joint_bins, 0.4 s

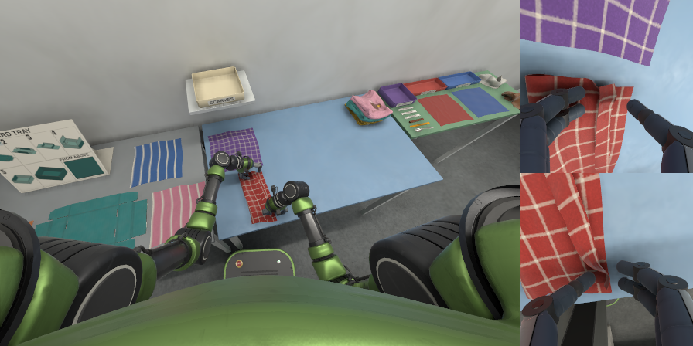R joints -15 -15 111 38 -91 98, 342 -84 786, 0 -2 -100, 16 -99 2, 26, tips 0 -22 145, 12 21 147, -12 21 146. L joints -9 9 79 58 -67 101, 554 12 788, 10 -33 -94, 26 -90 34, 50, tips 0 34 146, 12 -33 147, -12 -33 146. Torso joints 646. Base. Camera 97 -3 1634, 48 -2 -88, -4 -100 0

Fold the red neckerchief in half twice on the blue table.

128 128 128 128 128 128 25 128 133 128 128 124 128 128 123 128 128 128 128 128 128 128 103 128 128 128 128 128 128 128 128 128 128 128 128 128
